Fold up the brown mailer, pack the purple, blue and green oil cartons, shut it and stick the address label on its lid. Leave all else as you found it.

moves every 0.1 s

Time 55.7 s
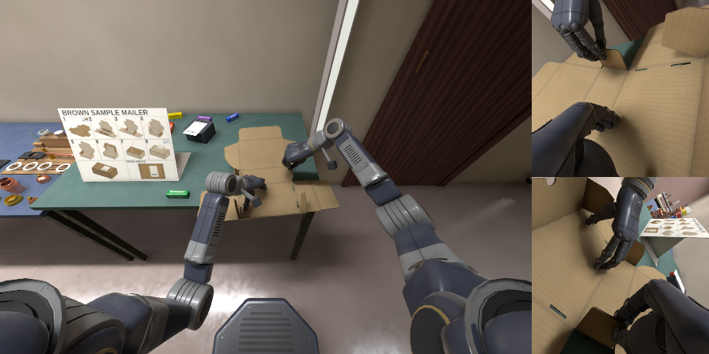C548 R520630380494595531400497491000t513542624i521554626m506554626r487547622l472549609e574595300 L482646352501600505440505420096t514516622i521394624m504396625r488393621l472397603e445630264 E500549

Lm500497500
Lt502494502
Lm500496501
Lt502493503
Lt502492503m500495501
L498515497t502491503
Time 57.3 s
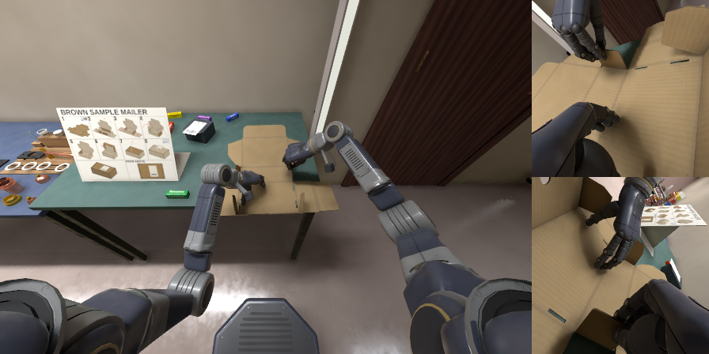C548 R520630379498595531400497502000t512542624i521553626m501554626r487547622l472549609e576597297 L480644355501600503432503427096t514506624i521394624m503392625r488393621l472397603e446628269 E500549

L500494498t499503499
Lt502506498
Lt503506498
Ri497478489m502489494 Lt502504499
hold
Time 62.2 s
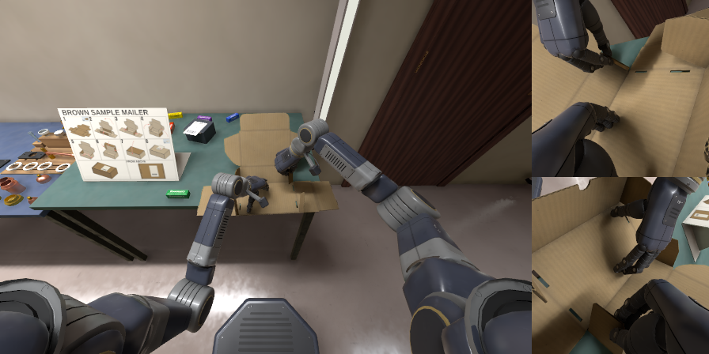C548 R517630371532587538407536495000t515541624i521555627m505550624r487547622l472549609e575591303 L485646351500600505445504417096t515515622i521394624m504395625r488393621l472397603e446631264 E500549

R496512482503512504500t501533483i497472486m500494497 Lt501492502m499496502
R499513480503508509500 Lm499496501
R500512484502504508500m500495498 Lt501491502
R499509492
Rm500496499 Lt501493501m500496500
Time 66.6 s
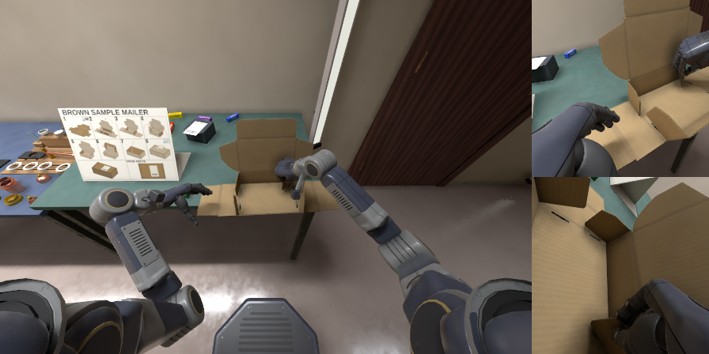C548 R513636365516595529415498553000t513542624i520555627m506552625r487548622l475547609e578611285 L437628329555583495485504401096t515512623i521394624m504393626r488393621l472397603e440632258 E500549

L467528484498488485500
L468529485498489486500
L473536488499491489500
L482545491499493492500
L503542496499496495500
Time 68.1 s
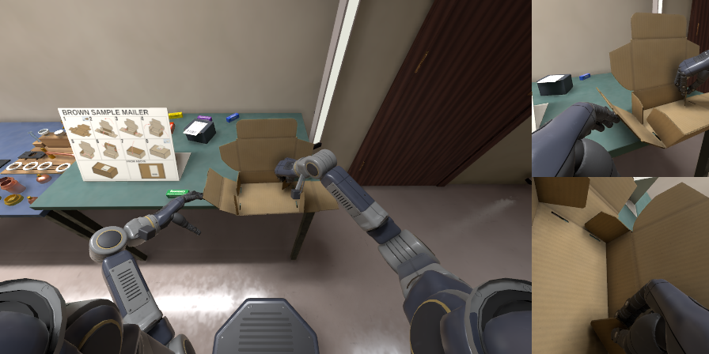C548 R513636365516595529415498553000t513542624i520555627m506552625r487548622l475547609e578611285 L440630325563575521493532406096t515512623i521395624m504393626r488393621l472397603e443633234 E500549

L525492508517503507500i501501500
L526495509517502506500i501502501
L527497509518502506500i501503501e493494472
L528501509518501505500i500503501
L529503509517500504500
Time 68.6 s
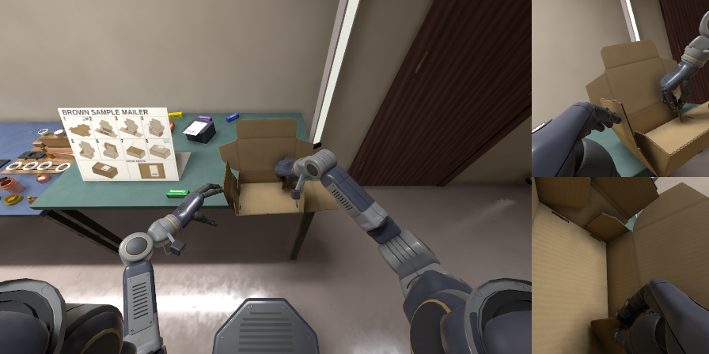C548 R513636365516594529415498553000t513542624i520555627m506552625r487548622l475547609e578611285 L454626330556571543484560422096t515512623i522398625m504393626r488393621l472397603e440630220 E500549

L524504506511493500500i500502500
L518503502505486496500i500502500
L514502500502483495500
L513502500502482494500i500502501
L513502500502482494500i500502501
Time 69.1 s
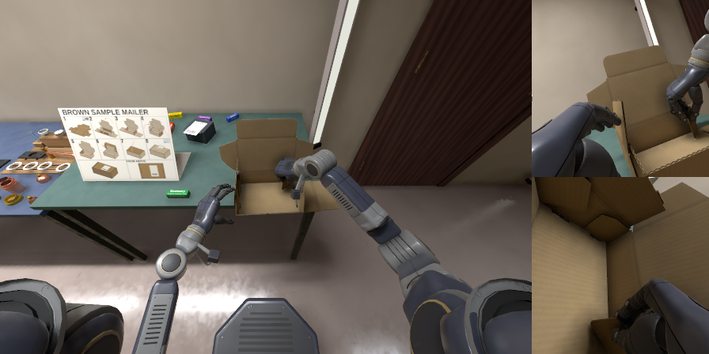C548 R513636365516594529415498553000t513542624i520555627m506552625r487548622l475547609e578611285 L464627332546562563505569428096t515512623i521400625m504393626r488393621l472397603e438623205 E500549

L513502501501483494500i500503501
L510500504500488496500
L505500508499494497500
L501500508
Li501501500
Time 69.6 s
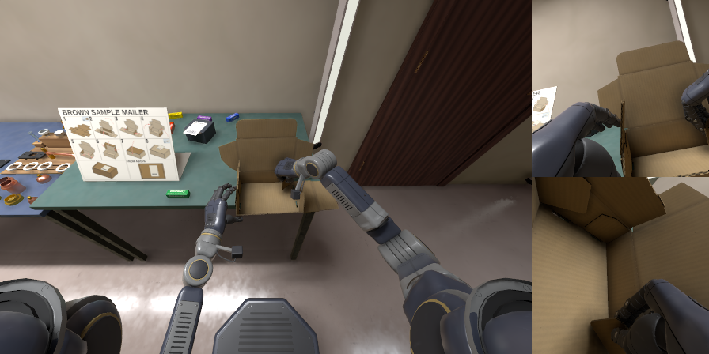C548 R513636365516594529415498553000t513542624i520555627m506552625r487548622l475547609e577611285 L467627333538559571523568431096t515512623i520403626m504393626r488393621l472397603e448621203 E500549

hold
hold
Li501502501
hold
L501502503i500501501
Li500499500
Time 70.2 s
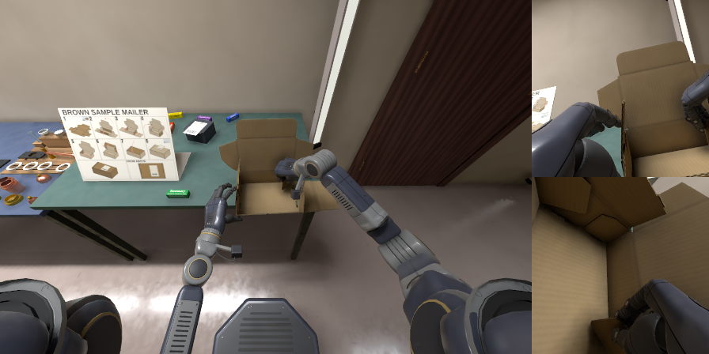C548 R513636365516594529415498553000t513542624i520555627m506552625r487548622l475547609e578611285 L467627334538559571523568431096t515512623i521404627m504393626r488393621l472397603e448621203 E500549

L501502503i500498499
Li501498499
Li501495498
Li501493498
L501501503501503503500t500496502i501496499m500505500r500505500l500503502
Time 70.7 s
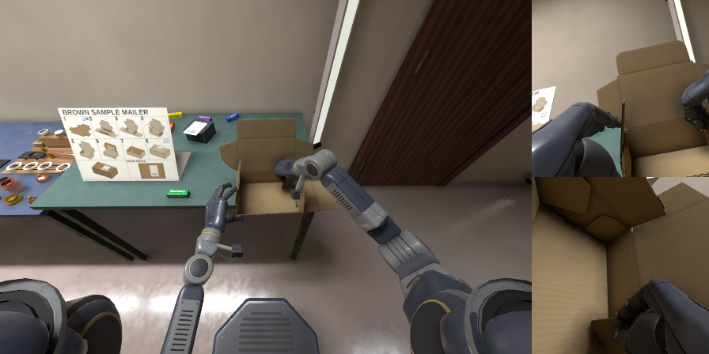C548 R513636365516594529415498553000t513542624i520555627m506552625r487548622l475547609e578611285 L467627334538559571523568431096t515512623i521403627m504393626r488393621l472397603e448621204 E500549

L502500506502508508500e484507509
L502499507502509508500t500495501i501498499r500505500e486508511
L501500505501505505500t500492502i501497499m500501500r500504500l500501501e493504507
Lt500478504i500504501m500504500e498501502
L501501501500501500500t500464503i500512502m500508501
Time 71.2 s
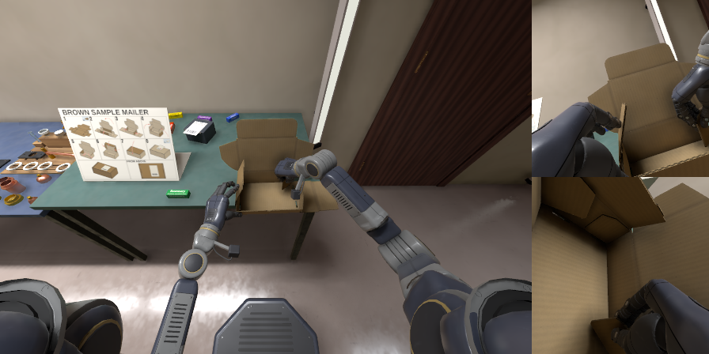C548 R513636365516594529415498553000t513542624i520555627m506552625r487548622l475547609e578611285 L468627336539561569510572431085t515502626i520404627m504399626r488400621l473401605e443624207 E500549

Lt501465501i501513502m500508501
Lt501481499i501510501m500505500r500502500l500501501
Lt500498498i501505500m500501499r500503500l500502501
Lt500494497i501512500m500516499r500506500l500505502
L504500502503501501500t500498497i501510499m500514499r500506500l500504502e490502501
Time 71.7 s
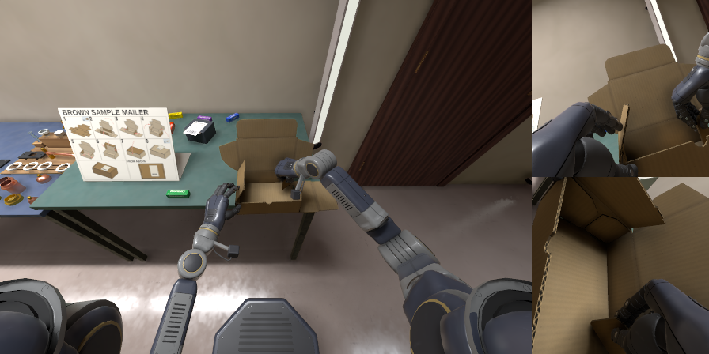C548 R513636365516594529415498553000t513542624i520555627m506552625r487548622l475547609e578611285 L468627336540560569510572431053t516476627i520410628m504407626r488403621l473403606e442624207 E500549

L505502504505501501500t499508499i501507499m500507500r500506500l500504502e476503504
L505506506506502503500t499517499i501500498m500496500r500506500l499502501e487503505
L505507507506504505500t500517499m500494500l500503501
L505504507504507509500t500512499i501498499e503504508
L506503506500510512500t500505500i502499499e488506513
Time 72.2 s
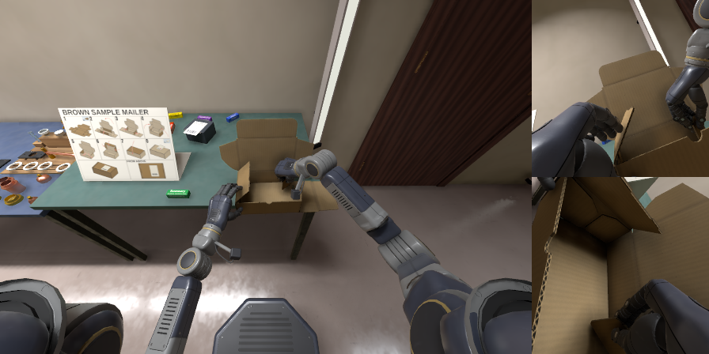C548 R513636365516594529415498553000t513542624i520555627m506552625r487548622l475547609e578611285 L470628338540556572500579439064t515492624i520413626m504414625r488412621l473411609e438626210 E500549

L506504504497511511500t500501500e488507514
L504504504495509509500e497506513
L503504504494508507500t500499500
L502504503494508507500
L502505503494507507500i501501501
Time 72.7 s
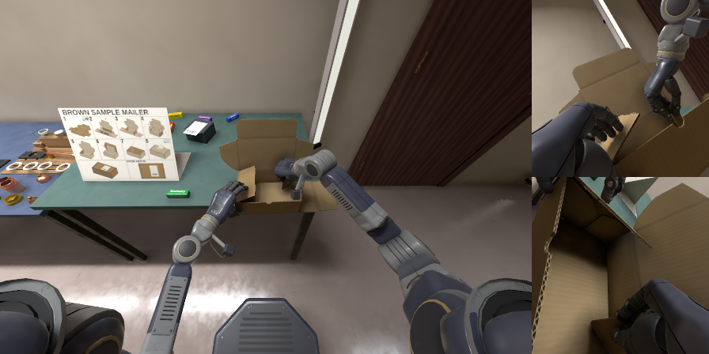C548 R513636365516594529415498553000t513542624i520555627m506552625r487548622l475547609e578611285 L472630339541568561477572435065t515493624i521412625m504413625r488412621l473411609e436629217 E500549

L502505504494507506500i501502501
L501504504493507506500
L501504503493506506500
L501504503495504505500
hold
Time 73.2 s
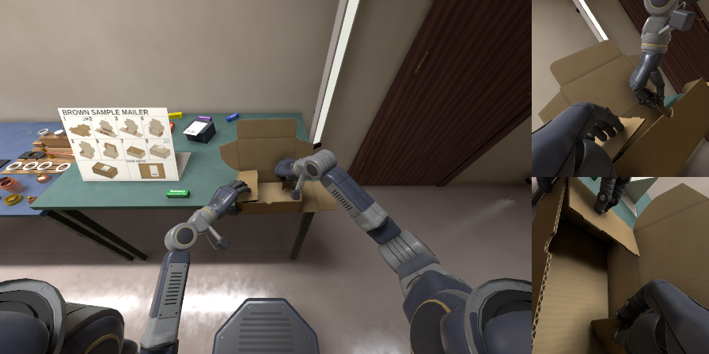C548 R513636365516594529415498553000t513542624i520555627m506552625r487548622l475547609e578611285 L472631339540577549464563431065t515493624i522414625m504413625r488412621l473411609e438631225 E500549

Lm500501500
hold
Lt500502500i500499500m501500500r500499500l500498500
L499503499498502505500i500498500
L495503496495504512500i499498500
L493503498495508512500
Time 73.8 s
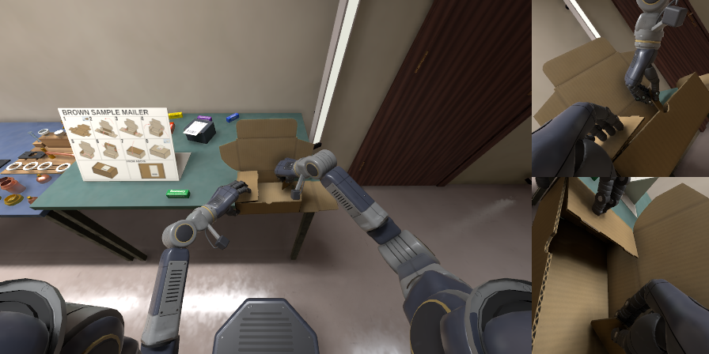C548 R513636365516594529415498553000t513542624i520555627m506552625r487548622l475547609e578611285 L471632338534583545456556430070t515495624i521410625m505409625r488412621l473411609e438632227 E500549

L492503502496512508500m500503500
L491502505497515505500
L491501506497517503500m499505501
L493502508498518501500i500503500m499506501
L495503511500518499500m499507500
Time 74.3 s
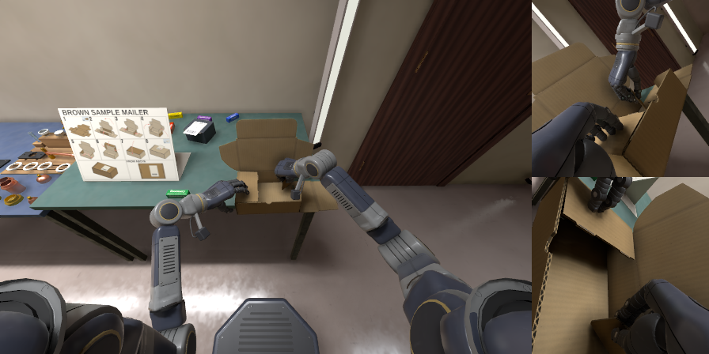C548 R513636365516594529415498553000t513542624i520555627m506552625r487548622l475547609e577611285 L468632339536587533435549442070t515495624i521410625m505409625r488412621l473411609e440634244 E500549

L496504513501518498500m499506500
L497504514501517498500i500499500
L500504514501517498500i500499500
L502505515500517498500
L505506515500518498500
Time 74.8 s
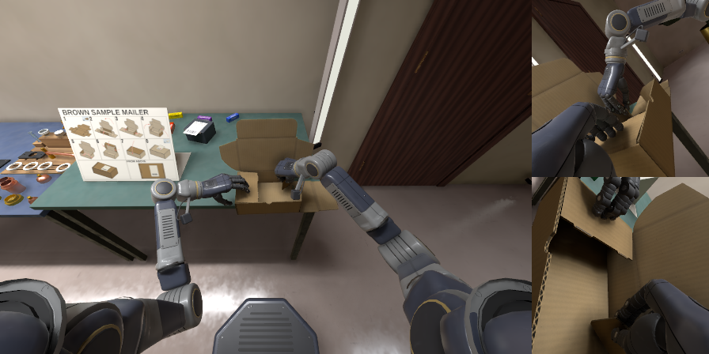C548 R513636365516594529415498553000t513542624i520555627m506552625r487548622l475547609e578611285 L467632345550585519421553470067t515495624i521412625m504413625r488412621l473411609e440631263 E500549

L508506515500518497500m499502500
L509506515501518497500
L509505515501517498500m500501500
L506504510500511499500m500500501
L503502505500504500500
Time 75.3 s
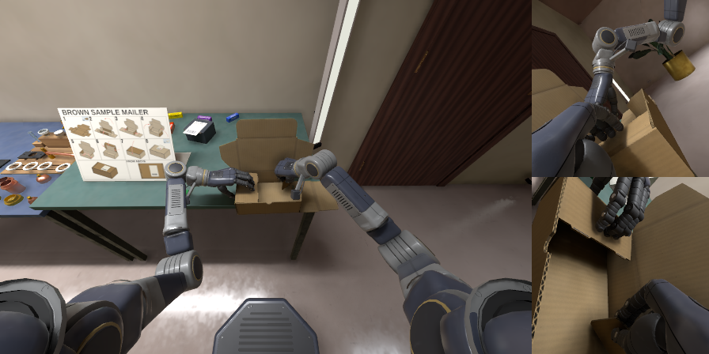C548 R513636365516594529415498553000t513542624i520555627m506552625r487548622l475547609e578611285 L471634350557582504418557494068t516496624i521412625m503413625r488412621l473411609e438624280 E500549

Lt499499500
L501502501500500500500
L501502501t498498500m501500500
Li500503500m501501500r500503500l500501500
L500504502500500502500t499499500i500505500r500505500l500504500
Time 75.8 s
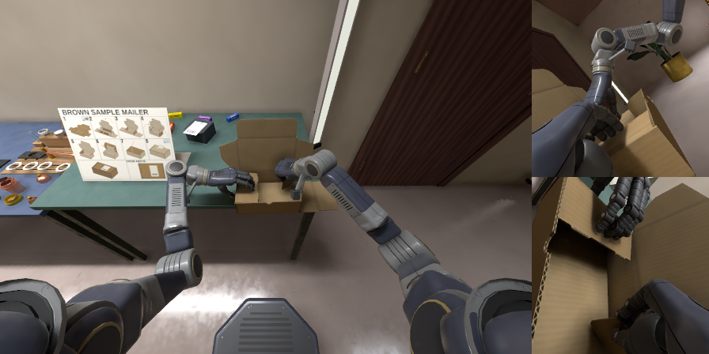C548 R513636365516594529415498553000t513542624i520555627m506552625r487548622l475547609e578611285 L471634350557582503418557495069t515496624i521412625m504412626r488412621l473411609e438624280 E500549

L499508503501501504500i500501500l499503500
L499510504501502506500t501491500i500503500m500502499r500503500l499501499
L499510504501502508500t500491500l499499498
L500509504501502512500t500492500i500505500m500503500l499499498
L502509504500502515500t500494500i500506500m500504500r500502500l499501498
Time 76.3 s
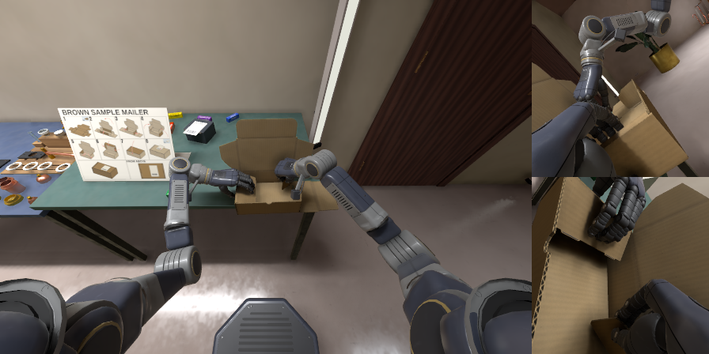C548 R513636365516594529415498553000t513542624i520555627m506552625r487548622l475547609e578611285 L470639352546589503411546499058t515488624i521414625m504414625r488417621l473417610e437623282 E500549

L503509504500502517500i500507500m500505500r500501500l500502499
L502509504500502518500t500496500i500506500m500505500l500503500
L502508504499502519500t499495500i500506500r500501500l500504500
L501507504499503519500t500495499m500503500l500504500
L500506503499503517500t500495499i499505500m500503500l500504500
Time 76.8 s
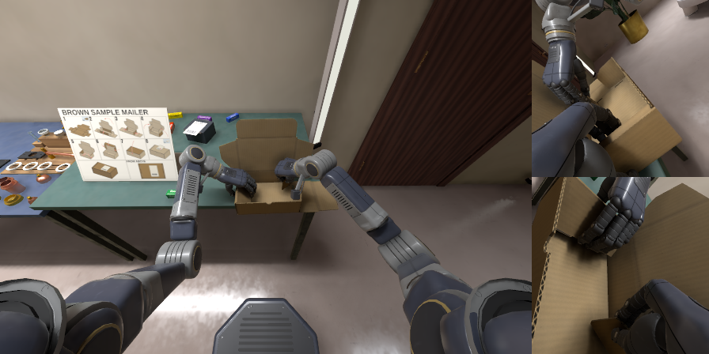C548 R513636365516594529415498553000t513542624i520555627m506552625r487548622l475547609e578611285 L470643353514599501401514503046t516482624i521421625m504420625r488418621l473422609e437620287 E500549

L499505501499502514500t500494499i499505500m500504500l500503500
L498503500501502509500t500495500i500505500m500504500r499501500l500503500
L497501500504503504500t500494500i500505500m500504500l500503500
L496501499505503501500t500493499i500506499m500504500r500501500l500503500
L496501499504502500500t500493499i500508499m500504500r500502500l500503500
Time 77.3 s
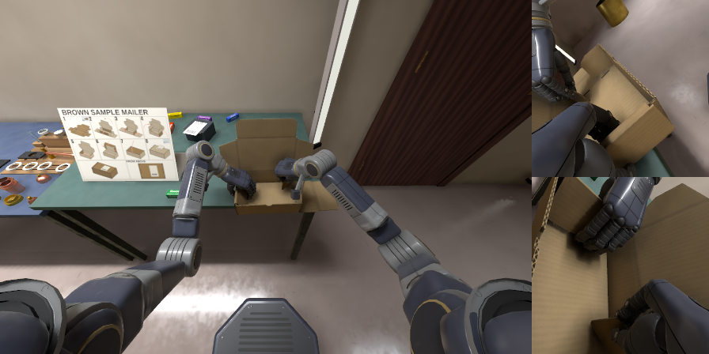C548 R513636365516594529415498553000t513542624i520555627m506552625r487548622l475547609e577611285 L468644353499600503400499508035t516475624i521425626m504426625r487419621l472427609e437620287 E500549

L495501499504503500500t500493499i500509499m500504500l500503500
L495500500505503500500t500493499i500509499m500504500l500503500
L496500500504502500500t501491498i500508499m500505499r500502500l500504500
L496500500502500500500t501491498i500508498m500505499l500504500
L497500500501500500500t501491498i500509498m500505499r500502500l500504500
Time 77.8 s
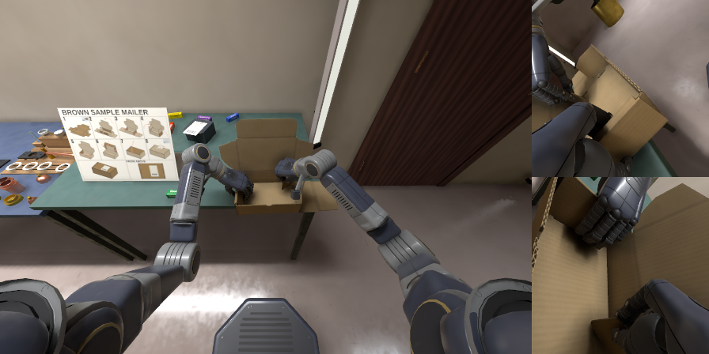C548 R513636365516594529415498553000t513542624i520555627m506552625r487548622l475547609e578611285 L466644353500599511401498511016t516465622i521433625m504433624r487422621l472432609e436621285 E500549

L498500501t500492498i500509498r500502500l500503500
Lt500491497i499511497m500504499r500503500l500503500
Lt501490496i499512497m500504499
Lt501489496m500504499r500503500l500502500
L500500500t501488496i500511497r500503500l500502500
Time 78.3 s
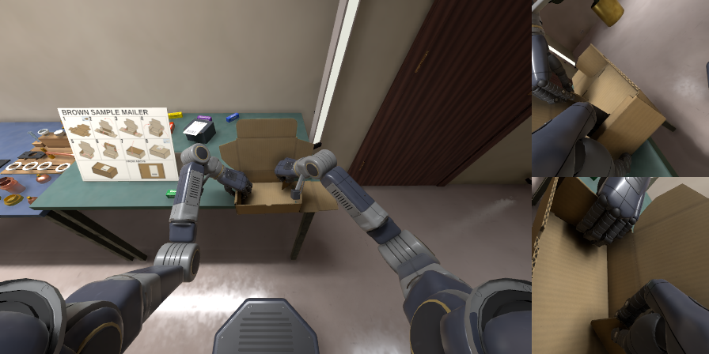C548 R513636365516594529415498553000t513542624i520555627m506552625r487548622l475547609e578611285 L465644353499599512401498511008t516462621i521438624m504438623r487425622l472437609e436621285 E500549

Lt502487496m500503500r500503499
Lt502486495i500510497m500503500r500503499l500502500
Lt502485494i499510497m500503499r500503500l500502500
L500500500t502483493i499512497m500504499l500502500
L499500500t502482492i499513496m500504499r500502500l500502500
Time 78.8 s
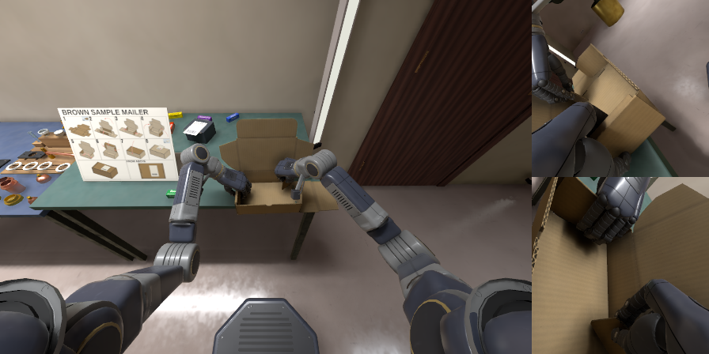C548 R513636365516594529415498553000t513542624i520555627m506552625r487548622l475547609e578611285 L465644353500599512401498511004t516460622i520440624m504441623r487430621l472440609e436621285 E500549

Lt503481492m500505499r500503500
Lt503480491i500515494m500506498l500502500
Lt503479490i500516494m500507497r500503500
Lt503478489i500517493m500508497r500503499
Lt503477489i499518493r500503499l501501500
Lt503476488m501508497r500503500
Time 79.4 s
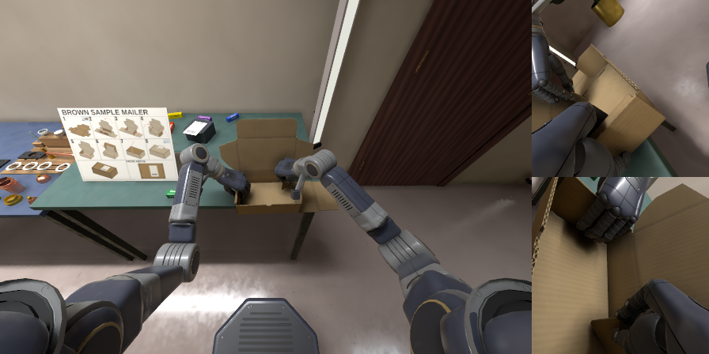C548 R513636365516594529415498553000t513542624i520555627m506552625r487548622l475547609e578611285 L465644353500599512401498511003t516459622i521440625m503442624r488435620l472442609e436621285 E500549

L499500499t504474487i499519492m501509496l500501500
hold
Lt504472486i499521492m501510496r500503499l500501500
hold
hold
L501501498508500499500
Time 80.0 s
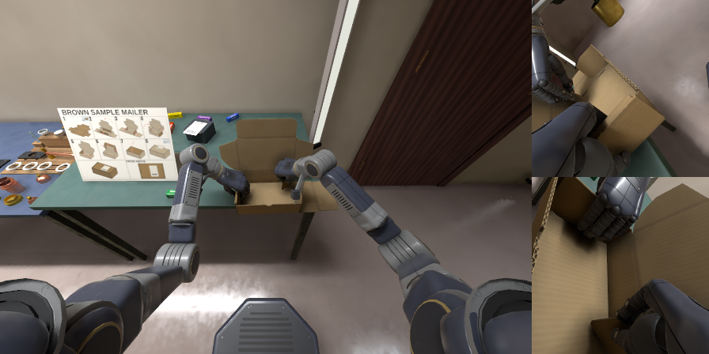C548 R513636365516594529415498553000t513542624i520555627m506552625r487548622l475547609e578611285 L465644353500599512401498511003t515459622i519440625m505441625r488439620l473444609e436621284 E500549

L502501497516501497500
L501501497519501497500
L501500498518501498500t505471484m500511494r500501500
L501499498518501498500
L501499499518502497500
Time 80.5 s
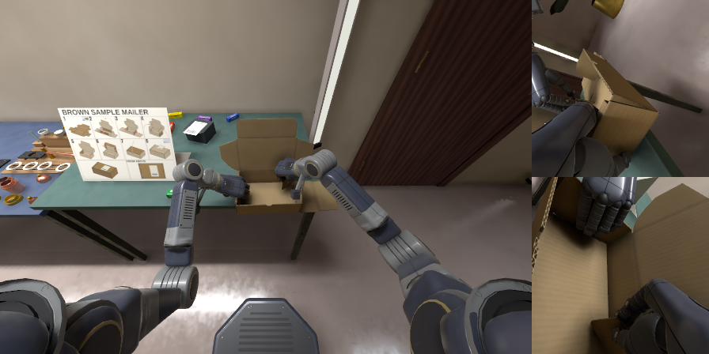C548 R513636365516594529415498553000t513542624i520555627m506552625r487548622l475547609e578611285 L465644352505591542401499512003t515459622i519441625m504442625r488440620l473444609e436629270 E500549

L500498500517502497500
L500498501517502497500
L499500501517503497500
L498503501516503498500t498469483i501517492m500508496r500501500
L498507501512503499500
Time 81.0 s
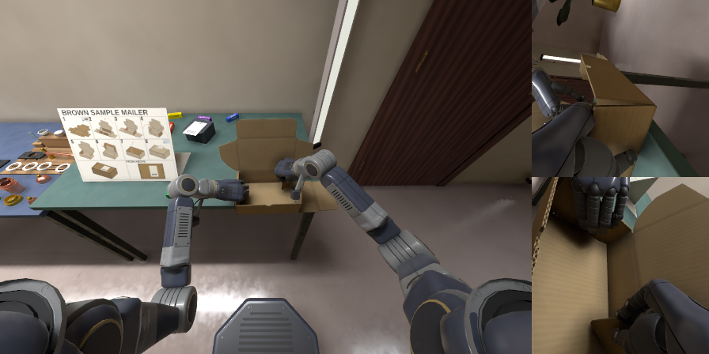C548 R513636365516594529415498553000t513542624i520555627m506552625r487548622l475547609e577611285 L465642354509577563401500514002t524461623i520443625m504445623r488440620l473444609e436632260 E500549

L498511502509503499500t497468482i500517492m500506497
hold
hold
Lt497476489i498513495m501504498r500501500
Lt498491497i499504498m500502499r500501500
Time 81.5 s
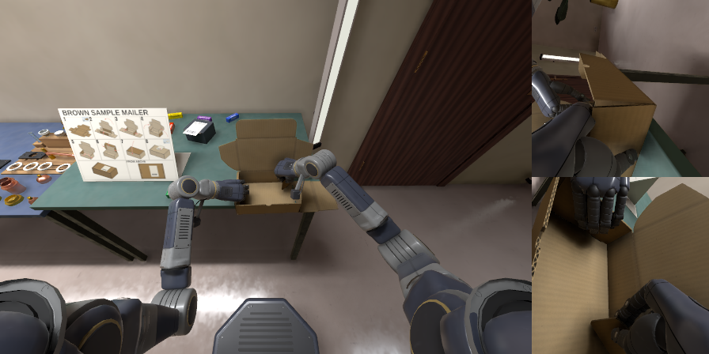C548 R513636365516595529415498553000t513542624i520555627m506552625r487549622l475548609e577611285 L465642354508577564401499514002t525461623i522443625m504445623r488441620l473444609e436632260 E500549

Lt500501500i500499500m500499500r500499500l500499500
Lt500502500i501498500m499498500r500497500l500497500
Lt499503500i501497500m500497500r500495500l500496500
L497512500i501497500m500497500r500497500l500496500
Li500498500r500501500
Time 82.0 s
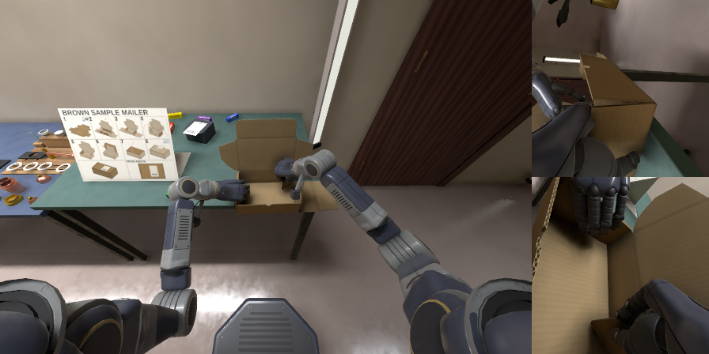C548 R513636365516594529415498553000t513542624i520555627m506552625r487549622l475548609e577611285 L466642355510575566401500515010t526466623i522440625m504442623r488438620l473440609e436632260 E500549

Li500501500r500503500l500499500
Lt499500499i500501500
hold
L496511500t499500499
L497503500t499500500
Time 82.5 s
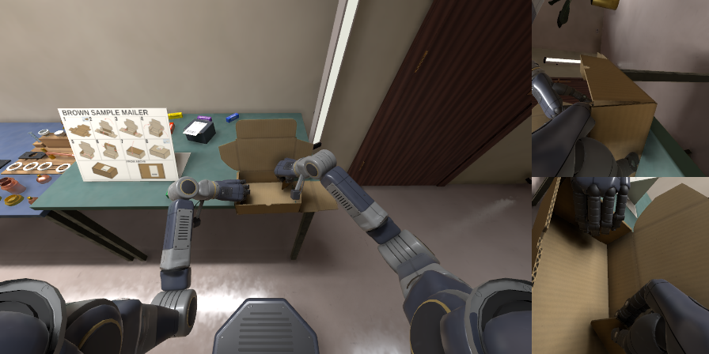C548 R513636365516594529415498553000t513542624i520555627m506552625r487549622l475548609e577611285 L466642355510574566401500515011t525466623i522440625m504441623r488441620l473439609e436632260 E500549

L499495503
L499494513t497501501i500499500r500499501l500496500
Rl498500500 L499498521t494502501i499498500m500498501r500498501
L500506518t493502501r500497501
L500513510t494502501i499499501m500498502
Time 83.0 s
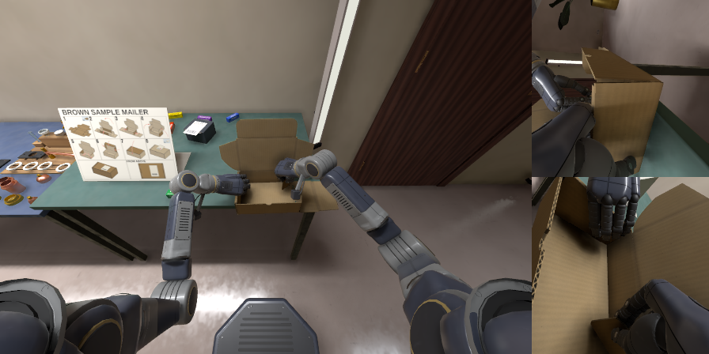C548 R513636365516594529415498553000t513542624i520555627m506552625r487548622l476547608e578611285 L466641361512572568401500517014t518468624i521438625m504439624r488438621l472435609e436631265 E500549

L500517506i500499501m500498501r500498501
L498521507
L498521506t499500500
hold
hold
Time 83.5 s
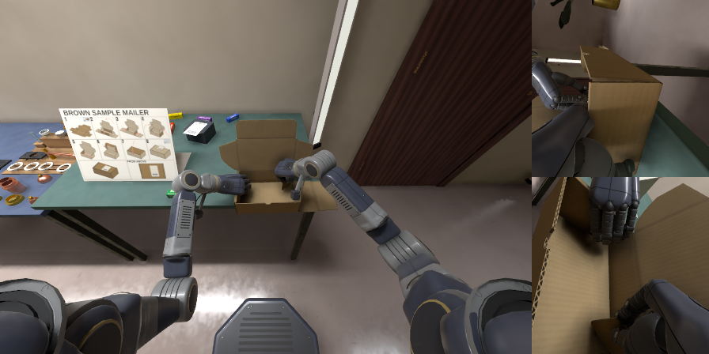C548 R513636366516594529415498553000t513542624i520555627m506552625r487549622l476547608e577611286 L466642363512574567401501516017t515470624i521438626m504437625r488437622l472435609e436630267 E500549

Lt500499500
R499512501t505528486i499481492m499493496r502495498 L497516505t500503500i500496500m500496500r500496500l500496500
R499506500498500500500t502510497i500493498m500497499r501498499l499500500 L497509503t500513500i500487500m500487500r500490500l500488500
R499500498500500499500t500499500i499501500m500501500r500501500l500501500 L497502501t500523499i500480500m500485500r500483500l499481500
R499499498t499498500i497502500m501502500r499502500l499502500 L498501500t500519500i499482500m500483500r500485500l500482500
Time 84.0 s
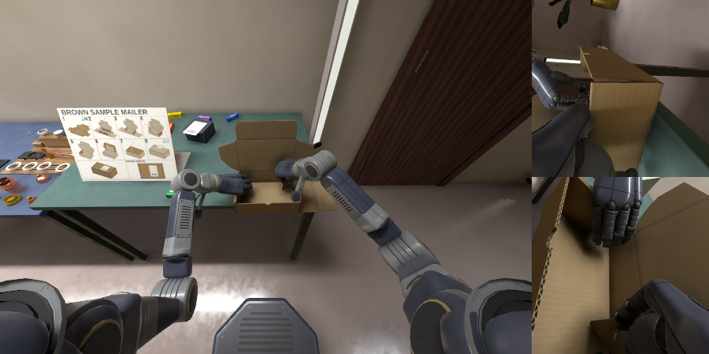C548 R513635363517594530415499552000t513540624i521556627m505554625r487550623l476547608e577611283 L466642361511574566401500517048t515486624i522422626m504424625r487424622l472419610e436630265 E500549

R499497499t500498499i499504500m501503500r500503500l499504500 Lt500511500m500488500r500487500
R499480496t500497499i499505500m501504500r500505500l500504500
R499462493t501488500i500513500m500512501r500512499l498523501 L499499498501500499500
R500455492t501480500i500518499m499520500r500522499l498521501e507480516 L499485495494499500500
R501458492499500501500t501476500i501520498m500522500r500523500l498527501 L499470491487498500500
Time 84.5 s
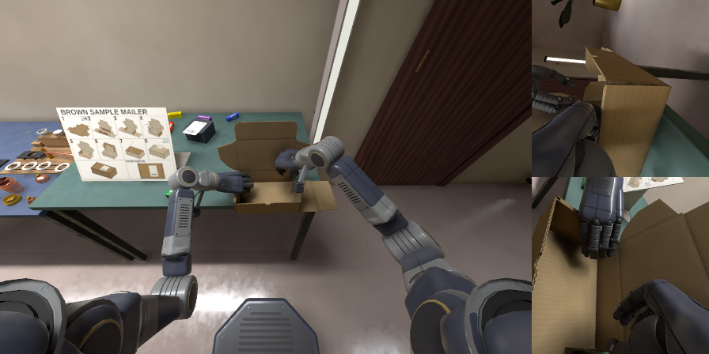C548 R513620361517594529415499553032t514524624i520572626m506570625r486568622l474569610e580606287 L466637359511577562401501516062t515492625i521415626m504415625r487414622l472412609e436630266 E500549

R507474491496505504500t501479500i501518499m499521500r501524500l499522500 L498468491484495497500
R514492489492510508500m499512500l499516499 L495475493484493494500
R519501488490512511500 L493479495485492493500
R519502488490512511500m499502500 L493482496486491493500
R519502488491512511500 L495485497486490494500
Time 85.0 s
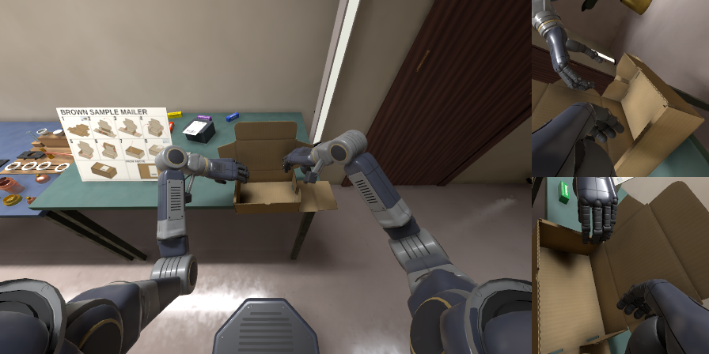C548 R521617354504599512427494568064t515507624i521586626m504586625r487587622l473585610e582607284 L463625356513591539401514499062t515492625i521415626m504414625r487414622l472412609e435625277 E500549

R518502488491513511500 L498487498487489494500
R518502488490513511500 L503490498488488496500
R518502488490512510500l500503499 L509494498489486498500
R519502488490512510500 L514497499490485500500
R519502488490512511500l499503499 L517499500491484502500
